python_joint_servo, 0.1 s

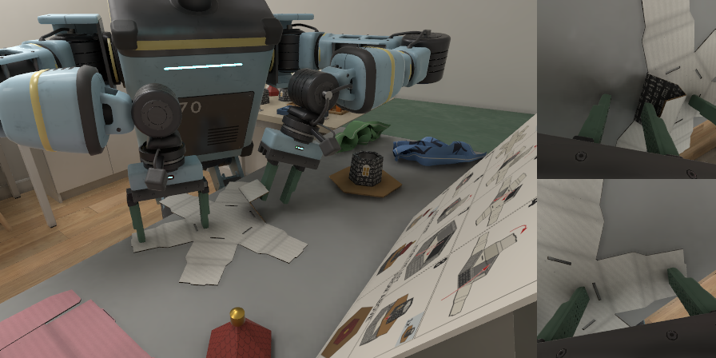R joints 120 37 -95 122 -96 86 -95, 414 -129 15, 0 -2 -100, 2 -100 2, 98. L joints 123 40 -98 125 87 -62 85, 410 67 34, 1 -36 -93, 1 -93 36, 39. Torso joints 316. Base. Camera 919 -150 337, -84 33 -44, 38 93 -1
right.servo_j([2.092, 0.645, -1.663, 2.136, -1.678, 1.508, -1.661])
right.gripper.move(0.098)
left.servo_j([2.143, 0.700, -1.705, 2.179, 1.516, -1.089, 1.485])
left.gripper.move(0.039)
torso.move(0.316)
base.move(0.000, 0.000, 0.000)

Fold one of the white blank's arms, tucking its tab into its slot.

right.servo_j([2.087, 0.626, -1.680, 2.123, -1.689, 1.519, -1.651])
right.gripper.move(0.100)
left.servo_j([2.101, 0.729, -1.688, 2.185, 1.498, -1.017, 1.459])
